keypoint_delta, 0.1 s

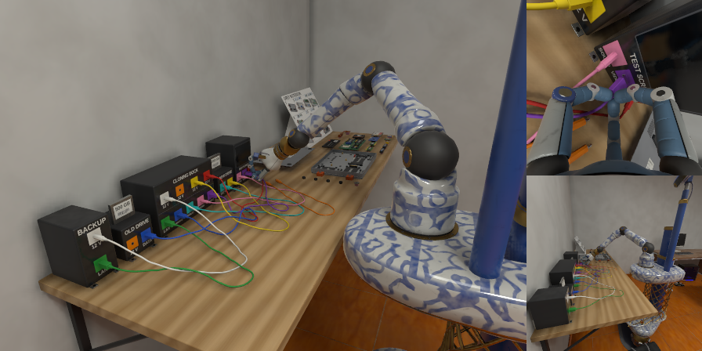R -57 453 1278, -68 63 38, 7 -45 89, 4, tips 0 -12 133, 7 4 131, -9 4 133. Base. Camera 494, -1 34 94, 100 4 0

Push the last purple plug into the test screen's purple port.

R494499504498498501498503494t500503499i500500500m504499499 B500500500
